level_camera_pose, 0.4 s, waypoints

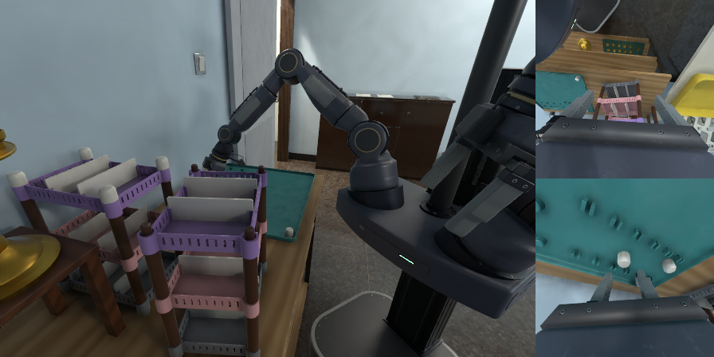R -237 452 857, -45 88 -16, 33 0 -94, 44. L 236 169 291, -39 91 12, -29 0 -96, 110. Base. Camera 1273, 0 43 90, 100 0 0
R441613464455588484533500406044 L559542323461591512471500404110 B500500500

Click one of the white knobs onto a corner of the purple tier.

R441621464456589485533500406044
